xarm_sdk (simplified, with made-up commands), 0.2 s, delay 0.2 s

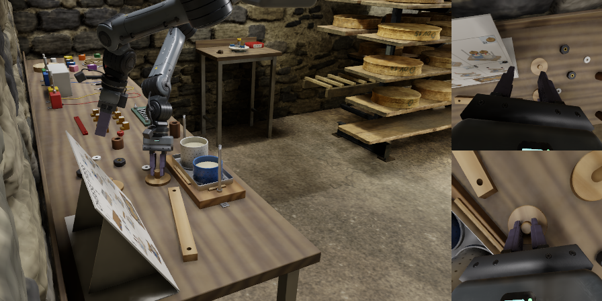R 415 94 32, 10 33 -94, 96 -27 0, 21. L 566 200 244, 32 -2 -95, -7 -100 0, 50. Base. Camera 457 1302 653, -20 -89 -41, -98 22 1
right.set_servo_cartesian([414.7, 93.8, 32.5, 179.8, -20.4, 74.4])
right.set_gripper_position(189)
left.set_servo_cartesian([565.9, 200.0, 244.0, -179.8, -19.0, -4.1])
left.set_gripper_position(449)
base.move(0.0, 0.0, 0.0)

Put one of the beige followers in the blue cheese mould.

right.set_servo_cartesian([415.0, 94.0, 46.5, 179.8, -20.4, 74.4])
right.set_gripper_position(0)
left.set_servo_cartesian([566.0, 200.2, 244.2, -179.8, -19.0, -4.1])
